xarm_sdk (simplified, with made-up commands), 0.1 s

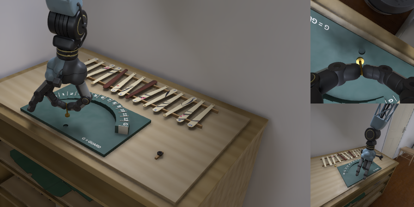R 525 -42 866, -4 6 -100, -50 86 7, 0, tips 0 -14 158, 30 99 175, 0 9 160, -30 99 175. Camera -65 -796 1472, 69 49 -52, 62 -78 7
arm.set_servo_cartesian([525.2, -41.8, 865.7, 175.9, -0.4, -149.7])
arm.set_gripper_position(0)
arm.move_thumb(0.0, -14.0, 157.5)
arm.move_index(30.3, 98.8, 174.7)
arm.move_middle(0.0, 8.8, 159.7)
arm.move_ring(-30.3, 98.8, 174.7)

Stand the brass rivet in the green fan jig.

arm.set_servo_cartesian([522.5, -34.8, 849.7, 175.6, -0.3, -149.7])
arm.move_thumb(0.0, -10.5, 155.4)
arm.move_index(30.3, 95.4, 175.6)
arm.move_middle(0.0, 1.9, 156.1)
arm.move_ring(-30.3, 95.4, 175.6)
